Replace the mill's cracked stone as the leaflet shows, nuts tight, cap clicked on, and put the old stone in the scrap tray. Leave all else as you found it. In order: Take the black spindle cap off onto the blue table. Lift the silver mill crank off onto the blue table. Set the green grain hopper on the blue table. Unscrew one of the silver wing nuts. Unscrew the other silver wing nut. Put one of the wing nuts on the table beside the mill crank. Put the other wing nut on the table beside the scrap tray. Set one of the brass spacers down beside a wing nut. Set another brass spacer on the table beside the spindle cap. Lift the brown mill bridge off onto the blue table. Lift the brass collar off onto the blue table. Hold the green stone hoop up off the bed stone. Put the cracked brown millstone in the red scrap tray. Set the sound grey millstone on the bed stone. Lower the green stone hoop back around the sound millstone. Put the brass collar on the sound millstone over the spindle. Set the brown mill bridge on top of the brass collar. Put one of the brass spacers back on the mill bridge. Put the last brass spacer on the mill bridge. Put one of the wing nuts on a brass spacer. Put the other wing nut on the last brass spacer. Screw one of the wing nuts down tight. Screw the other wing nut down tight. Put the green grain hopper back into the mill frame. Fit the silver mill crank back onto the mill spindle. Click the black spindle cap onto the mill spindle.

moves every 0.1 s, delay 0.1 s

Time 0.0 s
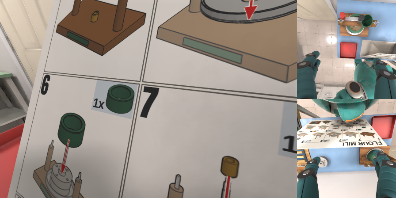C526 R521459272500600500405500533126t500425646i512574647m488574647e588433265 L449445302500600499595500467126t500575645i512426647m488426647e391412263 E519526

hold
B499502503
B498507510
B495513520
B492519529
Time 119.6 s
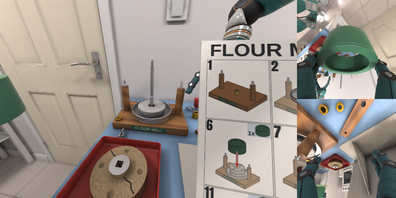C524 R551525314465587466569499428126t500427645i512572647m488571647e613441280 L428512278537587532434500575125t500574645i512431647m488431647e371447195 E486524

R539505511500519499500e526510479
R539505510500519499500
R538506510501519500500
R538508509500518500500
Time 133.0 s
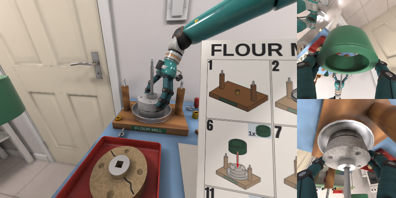C524 R505539338456587479545501411101t500441646i512558647m488559647e582463301 L428512278537587532434500575125t500574645i512432647m488431647e371447195 E486524

R501500499 Lt500464507i500526504m500544504
hold
hold
R501501500t500529500i500476501m500475501 L505497503
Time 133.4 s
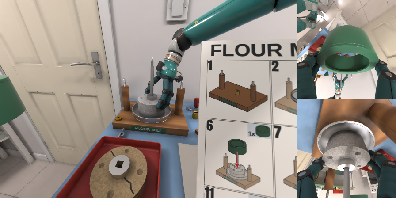C524 R506539338456587479545501411101t500440646i512558647m488558647e582463301 L428512278537587532434500575126t500574645i512432647m488431647e371447195 E486524

R501500500t500510501i500492501m500492501 L512494508
Rt500499500i500501500m500501500 L522489516
Rt500498500i500502500m500502500 L530485523
R501499500t500498500i500503500m500503500 L537482527e509495544
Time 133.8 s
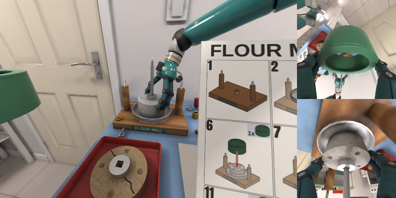C524 R506539338456587479545501411105t500438646i512560647m488560647e582463301 L436508285537587532434500575126t500574645i512432647m488431647e372447205 E486524

R501498500t500497500i500504500m500504500 L540481529e513492546
R501492500t500493500i500506500m500507500 L541480530e517492547
R500485500t500495500i500504500m500504500 L540479530e521491545
R500479500500502500500t500498500 L541481529e525490544
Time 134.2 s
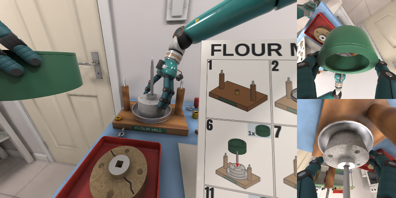C524 R506536338456587479545501411118t500431646i512566647m488567647e582461301 L453500298537587532434500575126t500574645i512432647m488431647e379443225 E486524

R502475500500504500500 L541482529e528490542
R508472499500507500500 L541482530e530492540
R513470499500511499500t500506500i500497500m500497500 L540480530e533492537
R518473499500513499500t500512500i500489500m500489500 L541482530e536492535
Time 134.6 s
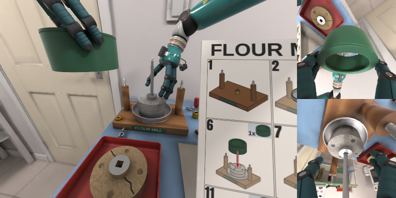C524 R509524338455588483536501407115t500433646i512566647m488566647e588453298 L471493311537587532434500575126t500574645i512432647m488431647e392440243 E486524

R522476498500513499500 L541483530e538492532
R525478498500513499500t500508499i500489499m500490499 L541484531
R526479499500512499500t500505500i500489500m500490500 L541485531
R528482499500512499500t500504500i500489500m500489500 L541488530
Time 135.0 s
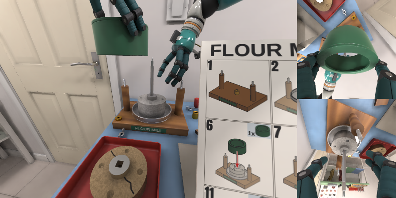C524 R519515337454588493517501401090t500445645i512552647m488553647e598446291 L488486324537587532434500576126t500574645i512432647m488431647e410437257 E486524

R529485499500513499500t500505500i500488500m500488500e523485481 L539492529
R530488499500513499500t500507500i500488500m500489500 L532499524
R531490499500513499500t500508500i500488500m500489500 L523506517
R532497499500513498500t500509500i500488500m500488500 L511517509
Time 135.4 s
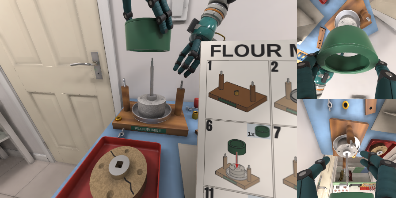C524 R532510337454589502497501400070t500452646i512538647m488540647e608441283 L502486334537587532434500576126t500574645i512432647m488431647e426439265 E486524

R531504499500512498500t500509500i500495500m500489500 L503524503
R528512499500512499500t500509500i500495500m500495500 L500530501
R524519499499513499500t500511500i500497500m500496500 L500531500
R520525499499513499500t500503499i500496499m500496499 L500532500
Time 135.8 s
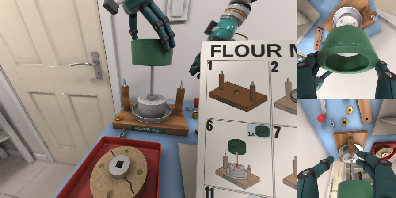C524 R544514337457590510479501402051t500463646i512531647m488531647e616442277 L503498335537587532434500575126t500574645i512432647m488431647e426445267 E486524

R515528499500513499500t500514497i500487497m500487497 L499532500
R511530499500513499500t500502500i500499500m500499500 L499533500
R508531499500512499500t500514497i500492498m500492498 L500532499
R506533499500512499500t500499501i500505501m500506501e497504505 L500530500
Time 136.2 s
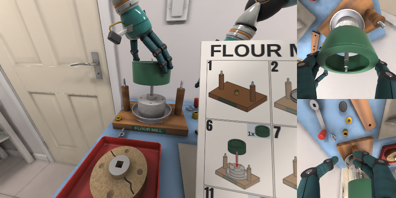C524 R550527337461591517460501408036t500471644i512525646m488524646e618444276 L503512335537587533434499575126t500574645i512432647m488431647e425451268 E486524

R505533499500513499500e494502507 L499526500500500501500
R503531499500513499500e492502509 L499519500
R502529499500512499500i500503501 L500512500
R501524499499509500500 L500507500
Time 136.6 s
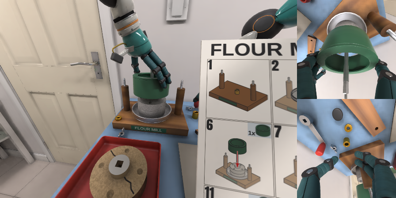C524 R551541337467591524444501417040t500471645i512528646m488528646e615445280 L503521335536588532434499575126t500574645i512432647m488431647e425455269 E486524

R500517500500507500500e498509505 L500503500
R500511500500505500500
R500507499500503500500
hold
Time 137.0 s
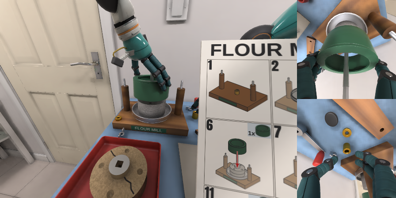C524 R551547337468591526438501422041t500470645i512529647m488529646e614448282 L503522335536587533434499576126t500574645i512432647m488431647e425456269 E486524

R500501500
hold
hold
L501501499501500499500
L501505499501500498500
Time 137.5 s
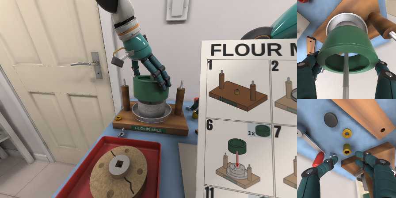C524 R552547337468591526437501422041t500470645i512529647m488529646e614448282 L503522335536587533434499575126t500574645i512432647m488431647e425456269 E486524

L501512499
L500518499
L500523500
L500525500
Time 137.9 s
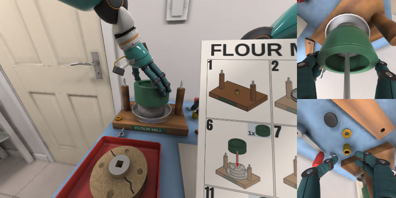C524 R552547337469591526437501422041t500470645i512529647m488529646e614448282 L504530335538587533434500576126t500574645i512432647m488431647e425460270 E486524

L500522500
L500518500e503507501
L500514500
L500510500
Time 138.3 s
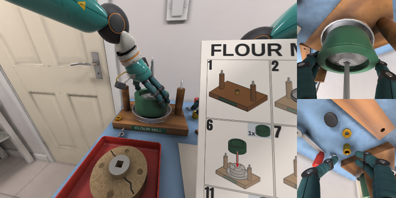C524 R551547337468591526437501422041t500470645i512529647m488529646e614448282 L504538335538586533434500576126t500574645i512432647m488431647e426464270 E486524

L499507500
L500505500
hold
L500501499
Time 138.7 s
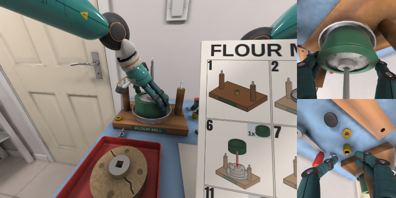C524 R552547337468591526437501422041t500470645i512529647m488529646e614448282 L504540335538586533434499575126t500574645i512432647m488431647e427466271 E486524

hold
hold
R501504501 L500502500t500473506i500519503m500533504
R501508501 Lt500491503i500506502m500511503
R501512500 L500501500t500501500i500499500m500499500
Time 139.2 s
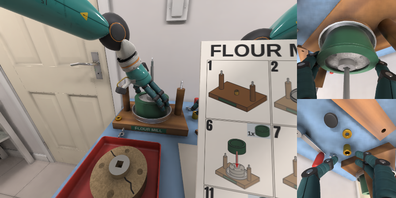C524 R552549338468591526438501422041t500470645i512529647m488529646e613449283 L504540335538586533434500576126t500575644i512432647m488431647e427466271 E486524

R501515500 L499500500t500502500i500498500m500498500
R500513501 Lt500502500i500497500m500497500
R500510500t500503500i500496500m500496500 Lt500502499i500496500m500497499
R500506500t500504500i500495500 Lt500506496i500490496m500491496
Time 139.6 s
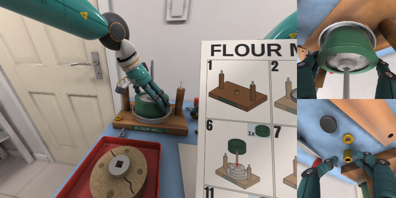C524 R552554338468591526438501422040t500471645i512528647m488528646e612452284 L503540335537587533434499575126t500579643i512428647m488427647e426466271 E486524

R500505500i500495500m500496500 L500498500t500506496m500490495
Rt500504500i500495500m500496500 L500493500t500503498m500493496
Rt500504500i500495500m500496500 L500487500i500497498m500498498
Rt500504500i500495500m500496500 L500481500t500498501
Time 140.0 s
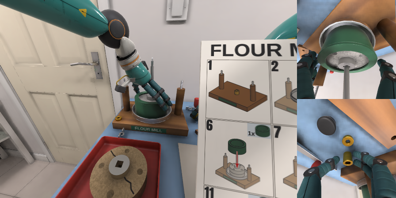C524 R552556338469591526437501422029t500476645i512522647m488523646e612452285 L503538335538587533434499575126t500584640i512419643m488419642e426464270 E486524

Rt500504500i500495500m500496500 L500475500
Rt500504500i500495500m500496500 L498469499500501500500
Rt500504500i500495500m500496500 L493466496499502501500
Rt500504500i500495500m500496500 L484464492498502501500
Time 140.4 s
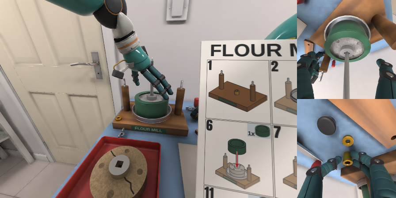C524 R552556338468591526437501422020t500481645i512517647m488519646e612452285 L502525334537587532435499576126t500582641i512419642m488419642e424457269 E486524

Rt500504500i500495500m500496500 L475466487498502501500
Rt500499500i500499500m500499500 L466472482498502502500
R500499500t500504498i500496498m500497499 L461479479498502502500
R500496500t500509496i500493496m500493497 L458485478498503502500
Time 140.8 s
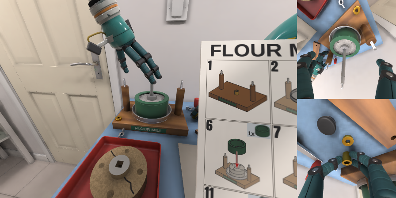C524 R552555338468591526437501422018t500481645i512515647m488517647e612452285 L489513327536588529438500578126t500582641i512419642m488419642e411450262 E486524

R500491500t500513495i500491496m500491497 L457489477498503502500
R500486500 L458492478498502502500e468491474
R500484500 L461494479498502502500
R500487500m500491497 L468497483
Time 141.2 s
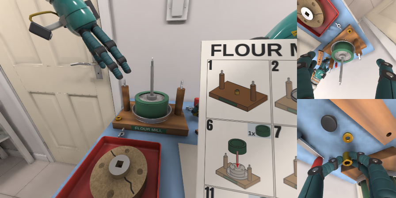C524 R552550338468591526437501422014t500483644i512513646m488517646e614450283 L471509317535590526440500580126t500582641i512419642m488419642e397446251 E486524

R500491500 L476498487499501501500
L484499492
L491500495
R500500500 L496500498
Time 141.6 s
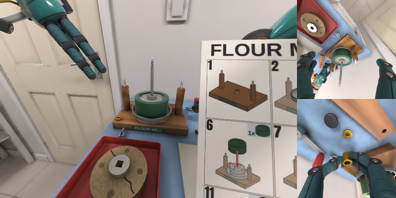C524 R552548338469591526437501422014t500483644i512513646m488517646e614449282 L463508313534590525441500581126t500582641i512419642m488419642e391446245 E486524

hold
L500500500
hold
R500499500
R500493500
R499484500
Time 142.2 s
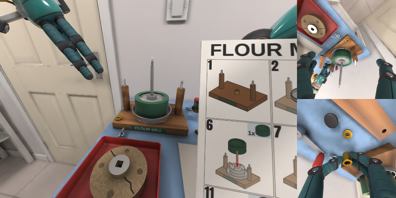C524 R552547338469591526437501422014t500483644i512513646m488517646e615449282 L463508313534591525441500581126t500582641i512419642m488419642e391446245 E486524

R497472500499500499500
R495461501e502483491
R490454501499500499500
R485451500498500499500
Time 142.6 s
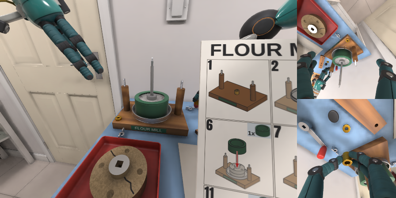C524 R550534338469592526437501422014t500483644i512513646m488517646e616443278 L463509313534591525441500581126t500582641i512419642m488419642e391446245 E486524

R480452500 L500502500499500500500
R475452501499500499500
R470455500499500499500
R467458500498500499500e479480507 L499499500
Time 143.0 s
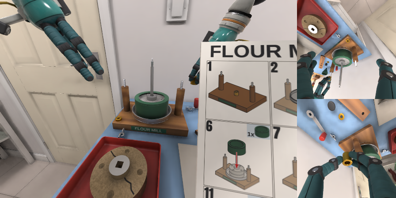C524 R541514337471593524437500422014t500483644i512513646m488517646e612436278 L463509313534591524441501581126t500582641i512419642m488419642e391447245 E486524

R464461501
R462464501499500499500
R459466501499500499500
R457470501
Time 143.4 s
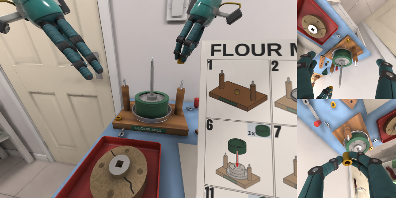C524 R525497337472593522438499422014t500483644i512513646m488517646e600428282 L463508313534591524441501581126t500582641i512419642m488419642e391446245 E486524

R458478500499500500500
R462486500i500493498m500490496
R473498501499500500500e475495507
R484508501
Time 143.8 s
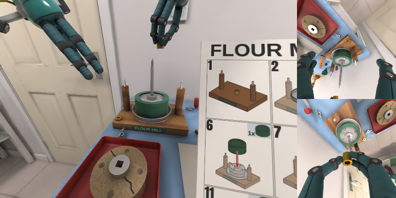C524 R508489337472594520438498422014t500483644i512513646m488517646e587425287 L463509313534591524441501581126t500582641i512419642m488419642e391446245 E486524

R493512500
R499512500
R500507500
R500504500
